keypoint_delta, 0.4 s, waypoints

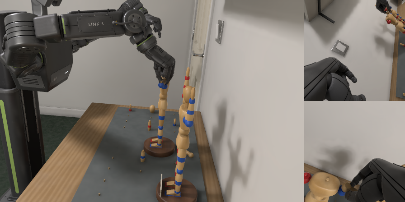R 55 240 774, 6 98 17, 95 -1 -32, 3, tips 13 28 105, 14 48 106, 6 37 56, -8 33 50, -18 33 45. L 32 167 1244, 42 91 -5, -63 33 70, 17, tips 13 -19 104, 12 -60 105, 6 -37 62, -8 -33 55, -18 -33 50. Base. Camera 538, 2 38 93, 100 -6 0

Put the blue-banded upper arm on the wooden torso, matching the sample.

R502476500500500498492500503t500507498i502491497m500500500r500501499l500501499 L500500500497501503503498497t500499500i500500500m500500500l500500500 B500500500
